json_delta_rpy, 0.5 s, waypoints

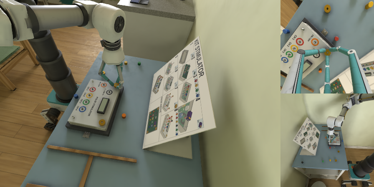R 483 -210 62, 0 0 -100, 97 24 0, 16, tips 0 -12 197, 13 6 198, -14 9 199. Base. Camera 627 -631 557, -4 62 -78, 98 16 8

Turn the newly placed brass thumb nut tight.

{"arm": {"position": {"x": 0.9, "y": -0.9, "z": -0.1}, "rotation": {"roll": -0.2, "pitch": 0.2, "yaw": -6.1}, "grip": 0.27, "thumb": {"thumb_x": 0.0, "thumb_y": 29.0, "thumb_z": -12.0}, "index": {"index_x": -50.0, "index_y": -11.0, "index_z": -26.0}, "middle": {"middle_x": 42.0, "middle_y": -34.0, "middle_z": -28.0}}, "base": {"forward": 0.1, "left": 0.0, "turn_left": 0.0}}
